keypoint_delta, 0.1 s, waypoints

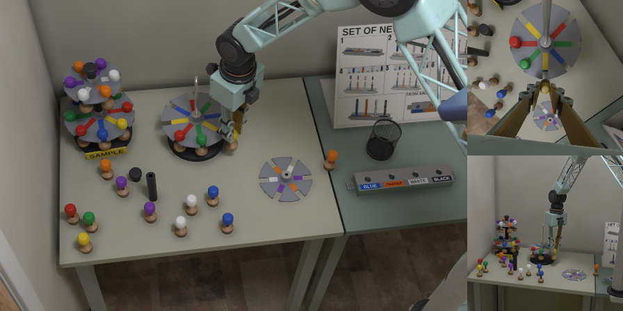R 61 1384 1036, 0 100 0, 64 0 77, 28. Camera 2296, 4 82 57, 100 -5 0

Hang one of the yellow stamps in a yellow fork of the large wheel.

R482500512504501503499501496
